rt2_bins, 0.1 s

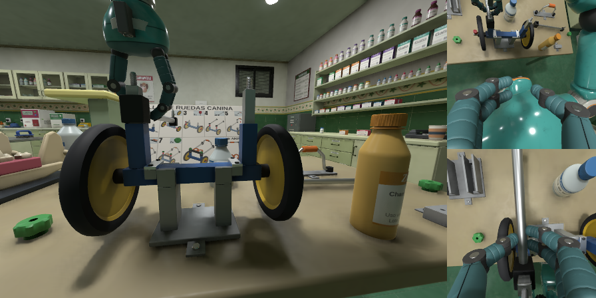R 488 82 1104, 20 0 -98, -2 -100 -1, 8, tips 0 -12 145, 12 13 146, -12 13 146. L 182 81 1335, 33 -39 -86, -22 -92 33, 26, tips 0 22 145, 12 -21 146, -12 -21 146. Base. Head -8 9. Camera 199 -13 1076, 98 -14 -15, -14 -99 0

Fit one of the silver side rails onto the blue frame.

0 128 128 128 128 128 128 255 128 119 133 128 135 132 128 135 131 128 128 128 128 128 128 201 128 128 128 128 128 128 128 128 128 128 128 128 128 128
